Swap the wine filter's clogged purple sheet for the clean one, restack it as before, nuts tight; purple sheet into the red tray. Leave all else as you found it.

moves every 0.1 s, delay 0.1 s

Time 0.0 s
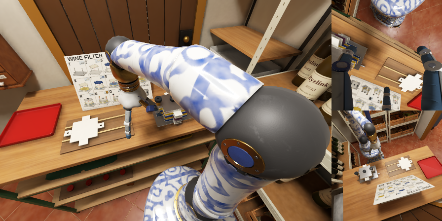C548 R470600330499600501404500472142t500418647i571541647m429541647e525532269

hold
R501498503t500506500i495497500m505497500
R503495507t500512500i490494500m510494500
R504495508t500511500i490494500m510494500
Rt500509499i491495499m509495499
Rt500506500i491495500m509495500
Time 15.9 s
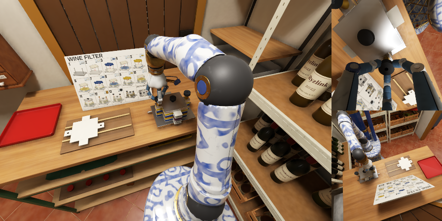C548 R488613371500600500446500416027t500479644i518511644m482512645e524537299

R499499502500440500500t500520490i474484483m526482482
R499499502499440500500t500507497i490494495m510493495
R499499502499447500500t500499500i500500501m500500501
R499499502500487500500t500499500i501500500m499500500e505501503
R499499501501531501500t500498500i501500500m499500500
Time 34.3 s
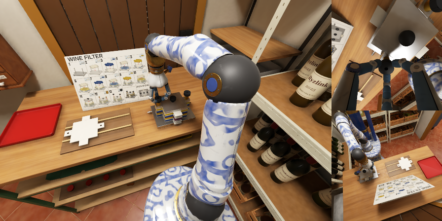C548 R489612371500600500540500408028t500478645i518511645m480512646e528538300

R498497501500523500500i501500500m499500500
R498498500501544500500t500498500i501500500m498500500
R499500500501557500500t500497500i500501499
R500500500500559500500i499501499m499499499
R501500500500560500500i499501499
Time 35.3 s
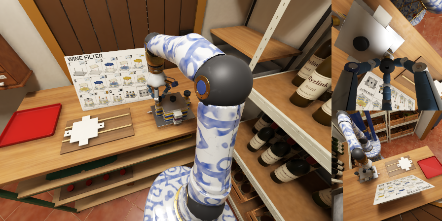C548 R488611371500600500403500474036t500474646i522513646m478513646e522537298

R500501500500560499500t500509497i489493496m511493496
R500500499500558499500t500523490i473484485m526485485
R500500500500541500500t500503500i501500500m500501500
R500500500500519500500t500508497i488495495m513492494
R500499500500504500500t500519491i475488486m525484484
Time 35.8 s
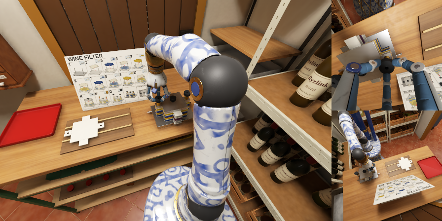C548 R488612371500600500419500559030t500477646i521511646m481512646e521537297

R500500500t500524487i468484480m531480478
R500500500500498500500t500521489i472487483m527483481
R500499500500480500500t500519490i474489485m525484483
R500499500500457500500t500518491i475490486m524484484
R501498500500443501500i476490487m524485485
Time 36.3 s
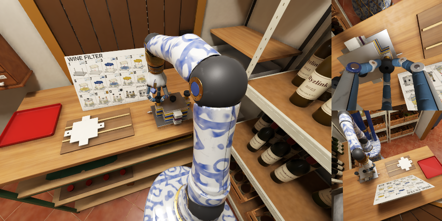C548 R488612371500600500410500544028t500478645i520510645m482511646e521537297

R501498501500439501500t500517492
R500498501500440500500
R500497501500439500500
R500497501500439500500
R500498501500439500500i477490487m523486485
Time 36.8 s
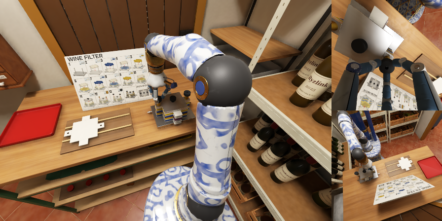C548 R488611371500600500419500442028t500478645i520511645m481511646e523537298

R500498501500439500500
R500497501500439500500e509502505
R499497501500439501500t500515493i478490488m523486486
R499498501500440501500
R499498501500458500500
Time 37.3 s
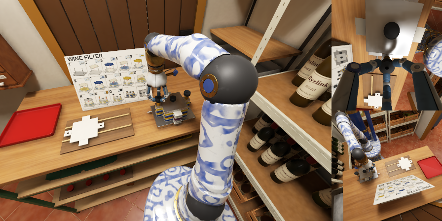C548 R488611371500600500503500400028t500478645i519512645m481511646e527538300

R499498501500481500500
hold
hold
R500500500500500500500
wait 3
Rt500514494i479490489m523487487
R499498500500502500500t500507497i490495496m511494495
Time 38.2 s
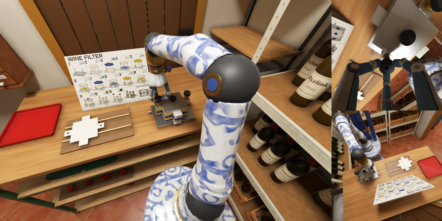C548 R488611371500600500540500408028t500478645i519512645m481511646e528538301

R499498501500508500500t500499500i499500500m500499500
R499498501501527500500i501501500m499500500
R500498500501547500500t500498500m499500500
R500499500500558499500t500498500i500501499m498500499
R500500500500560500500t500497500i500501499m498500499
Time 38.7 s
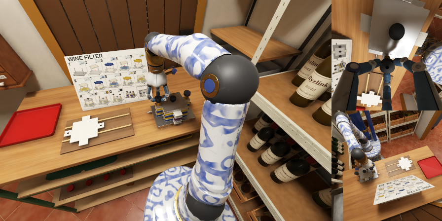C548 R488611371500600500484500401034t500476645i521513646m479513647e526538300

R500501500500560500500
R501500499500560500500t500499500i501501500
R500500500500560499500
R500500500500560499500m498501500
R500500500500560500500t500498501i502500501
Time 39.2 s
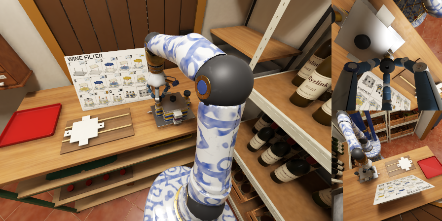C548 R488611371500600500406500467037t500474645i523514646m477513646e523537298

R500500500500560500500m498501501
R500500500500560500500t500498501
R500500499500559500500
R500500499500560500500t500499500
R500499500500560499500
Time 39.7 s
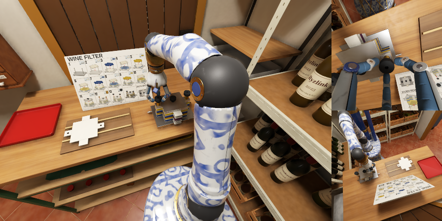C548 R488611371500600500426500567041t500472646i524514647m475514647e521537297

R500499500500560499500
R500500500500560500500
R500500500501560500500
R500500500501560500500
R499500500500559500500
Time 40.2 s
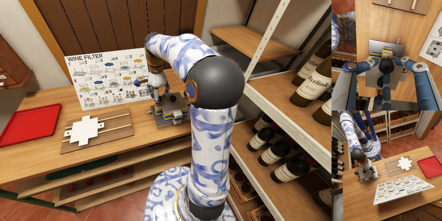C548 R488611371500600500524500597041t500471646i524514647m475514647e519537296

R500500500500559500500
R500500500500560499500
R500500500500560499500
R500500500500559500500
R500500500501559500500t500502500i498499500m503499500
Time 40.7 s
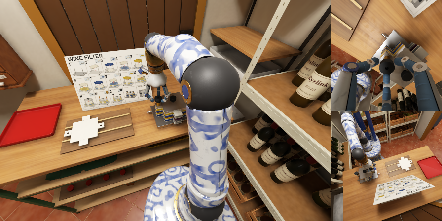C548 R488611371500600500597500526041t500471646i524514647m475514647e517537296

R500500500501560500500t500504500i496498500m505498500
R500500500500560500500t500504500m505497500
R500500501500560500500t500504500i496498500m505497500
R500500501500555499500t500504500i497498500
R500500500500535499500t500507498i490494496m511494495
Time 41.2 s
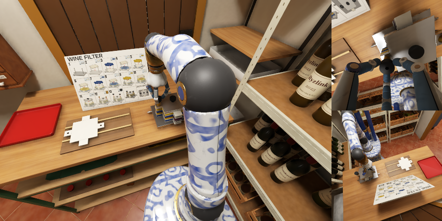C548 R488611371500600500570500429032t500477646i521512647m479513648e515537295

R500500500500515500500t500516492i477488487m523486486
Rt500516491i475487485m524484484
Rt500515492i477489486m522485486
Rt500517491i473487484m526483483
Rt500521489i469485480m530481479
R499498500500487500500t500523487i467484477m532480476
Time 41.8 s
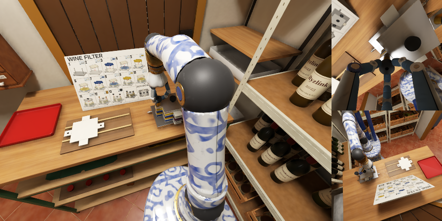C548 R488612371500600500560500420028t500479645i520509646m481513646e514537295

R499498500500464500500
R499498500500446500500i468485478
R499497499500440500500
R499497499500440501500
R500497499500439501500
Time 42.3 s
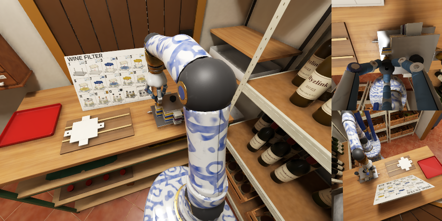C548 R488612371500600500600500494027t500480645i519510646m480512646e516537295

R500496499500440501500
R500496499500440500500
R500497499500440500500e507500502
R501497499500440500500
R501496500499440501500
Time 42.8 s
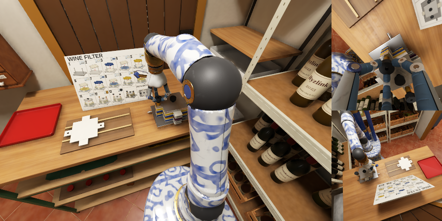C548 R488611370500600500552499585027t500479645i519510646m480512646e519537296

R501497500499439501500
R501497500500440501500
R501496500500440500500m534482475
R501497501500440500500
R501497501499439500500
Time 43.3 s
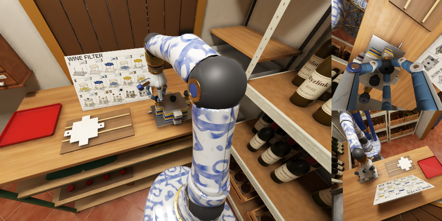C548 R488611370500600500450500586027t500479645i519509645m480511646e520537296

R501496501499440500500t500524487
R501497501500440500500t500524486i467484477m534481475
R501497501500440501500
R500496502500440501500
R500497502499440500500
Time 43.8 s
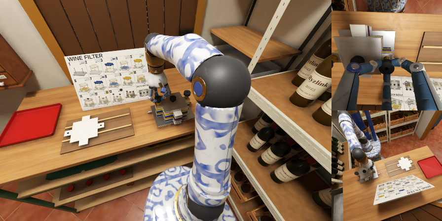C548 R488611370500600500400500496027t500479645i519509646m481512646e522537297

R500497502500440500500
R499497502500439500500
R499497502500439501500
R499497502500440500500
R499497501500440500500
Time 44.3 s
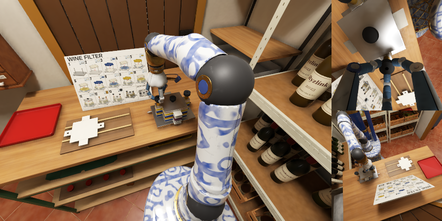C548 R488611371500600500456500410027t500480645i519509646m481512646e524537299

R498497501500440500500
R498497501500439501500e509502504
R498497500500453501500i466485476
R499497500500475501500
hold
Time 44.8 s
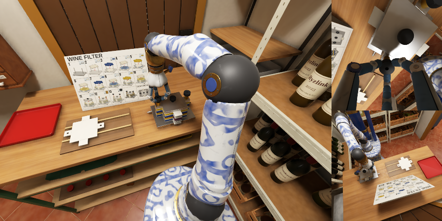C548 R488611371500600500539500408027t500480644i519510646m481512646e528538300

Rt500524487m535480474
hold
R500500500500500500500
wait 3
R499498500500502500500t500515493i478490488m523487487
R498496500501508500500t500503499i496498499m504497499
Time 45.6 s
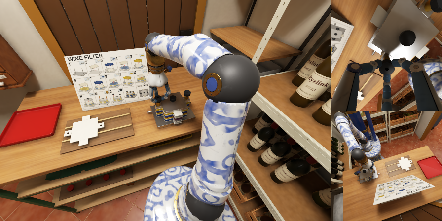C548 R488611371500600499539500408027t500480645i519510646m480512646e528538301

R498497500501527500500t500499500i500501500m499500500
R499497500501547499500t500498500i500501500m499500500
R500498500500558500500i500501499m498500499
R500499499500560500500t500498500i500501499m498500500
R500500500500560500500t500497500m498500500
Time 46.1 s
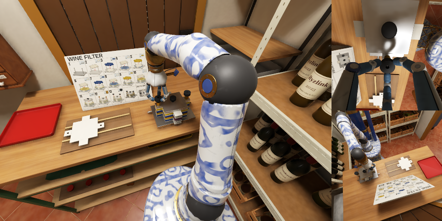C548 R488610371500600500463500407034t500476645i523511646m478514646e525537299

R500500500500560499500i500501499
R500500500500560500500t500499500m499500500
R501500499500560500500t500501499
R501500499500560500500
R500500500500559499500t500501500
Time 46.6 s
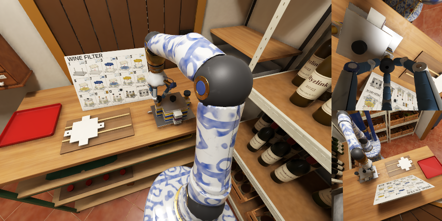C548 R488610371500600500401500488036t500475644i523512645m477514647e523537297

R500500500500559499500i501501501m499501500
R500500500500560500500t500498501i502501501
R500500500500560500500m499501500
R500500500500560500500
R500500500500560499500t500498501i501501500m499500500
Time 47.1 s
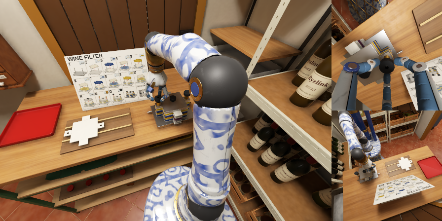C548 R488611371500600500442500582039t500474645i524513646m476515647e520537297

R499500499501559499500t500498501
R499500500501560500500t500498501
R500500500501560500500
R500500500500560500500
R500500500500559500500t500499500
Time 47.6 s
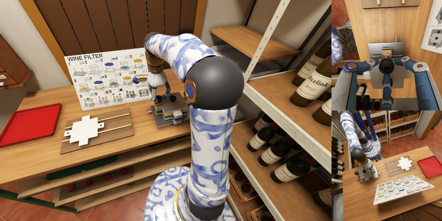C548 R488611371500600500544500590041t500472646i525514646m475515647e518537296

R500500500500559500500
R500499500500560500500
R500500500500560499500
R500500500500560499500t500502500i498499500m503498500
R500500500501560500500t500504500i496498500m505497500
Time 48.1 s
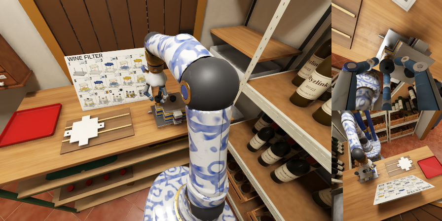C548 R488611371500600500600500504041t500471646i525514646m476514647e516537295

R500500501501559500500
R500500500500559500500t500504500i496498500m505497499
R500500501500556499500t500504500i496498500m501499499
R500500500500536499500t500502499i496498499m505497498
R499500500500514500500t500511495i484491492m517488491
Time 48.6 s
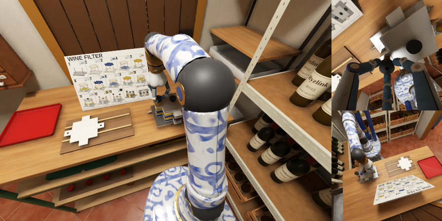C548 R488611371500600500562500422032t500477646i521512647m479514647e514537295

Rt500520490i473485483m529481482
Rt500525486i466481476m534478475
R500499501501496500500t500526485i466481474m534477473
R500498501500476500500i466481475m533477474
R499498501500454500500t500525486i467481476m533478475
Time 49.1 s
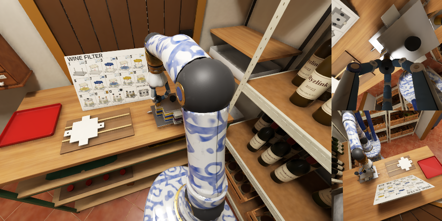C548 R488611371500600500570500429027t500479645i519511646m482513646e515537295

R499497501500442500500i468481476
R499497500500439501500
R499497500500439501500
R499496500500438501500
R499496500500438501500
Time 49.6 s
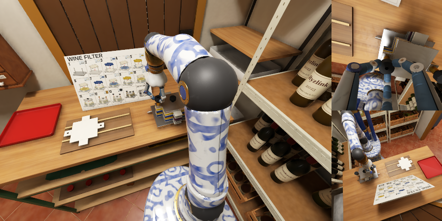C548 R488611371500600500599500515027t500479645i519511646m482513646e516537295

R500497500500439501500e507500502
R500498500500439500500
R500500500500439500500
R500500500500440501500
R501499500500440501500
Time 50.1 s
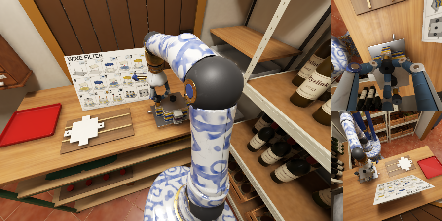C548 R488610371500600500522500597027t500479645i519511646m482513646e519537296

R500499500499440500500
R500500500499439500500
R500500500500440500500
R500500500500440500500
R500499500500440500500
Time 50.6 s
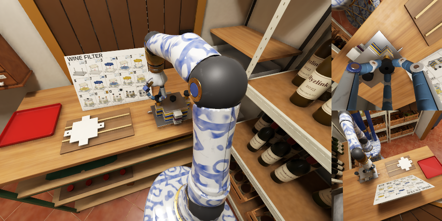C548 R488610371500600500425500566027t500479645i519510646m482513646e521537297

R501500501499440500500
R501499500499440500500m532478475
R500500500500440500500
R500500500500440501500
R500500500500440500500
